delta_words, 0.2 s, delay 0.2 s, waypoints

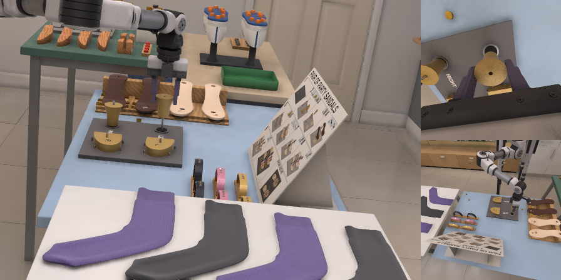R -65 577 1894, 1 100 1, 100 -1 3, 51. Base. Camera 687, 4 34 94, 99 -12 0

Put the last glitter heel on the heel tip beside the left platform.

R down 24 tipaway 0 close 11 B500500500
